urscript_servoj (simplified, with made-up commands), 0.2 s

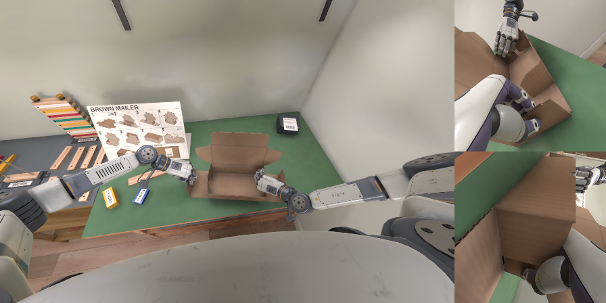R joints 52 62 -121 114 -66 -45 58, 420 -225 47, 85 -15 -50, 18 98 1, 0, tips 15 40 123, 21 51 126, 4 51 125, -12 51 121, -28 49 109. L joints 52 46 -83 92 111 -51 -79, 435 115 61, -3 -16 -99, 21 96 -17, 0, tips 15 -37 124, 21 -51 124, 4 -51 125, -13 -51 123, -29 -52 110. Torso joints 773. Base. Head -9 54. Camera 120 -10 705, 58 -9 -81, -15 -99 0
right: servoj([0.9070, 1.0881, -2.1115, 1.9842, -1.1564, -0.7932, 1.0135])
right: rq_move(255)
right: set_thumb([0.015, 0.040, 0.123])
right: set_index([0.021, 0.051, 0.126])
right: set_middle([0.004, 0.051, 0.125])
right: set_ring([-0.012, 0.051, 0.121])
right: set_little([-0.028, 0.049, 0.109])
left: servoj([0.9023, 0.8045, -1.4432, 1.5977, 1.9451, -0.8827, -1.3815])
left: rq_move(255)
left: set_thumb([0.015, -0.037, 0.124])
left: set_index([0.021, -0.051, 0.124])
left: set_middle([0.004, -0.051, 0.125])
left: set_ring([-0.013, -0.051, 0.123])
left: set_little([-0.029, -0.052, 0.110])
set_torso([0.773])
set_base([0.000, 0.000, 0.0000])
set_head([-0.1503, 0.9496])

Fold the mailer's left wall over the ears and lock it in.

right: servoj([0.9032, 1.0811, -2.1140, 1.9642, -1.1574, -0.7824, 1.0299])
right: set_thumb([0.023, 0.079, 0.099])
right: set_index([0.018, 0.020, 0.108])
right: set_middle([0.005, 0.043, 0.120])
right: set_ring([-0.012, 0.047, 0.119])
right: set_little([-0.027, 0.049, 0.109])
left: servoj([0.9508, 0.7981, -1.4785, 1.6465, 1.8672, -0.8759, -1.2665])
left: set_thumb([0.021, -0.080, 0.098])
left: set_index([0.019, -0.032, 0.114])
left: set_middle([0.005, -0.041, 0.119])
left: set_ring([-0.011, -0.043, 0.119])
left: set_little([-0.027, -0.049, 0.109])
set_base([0.000, 0.000, 0.0001])
set_head([-0.1490, 0.9484])
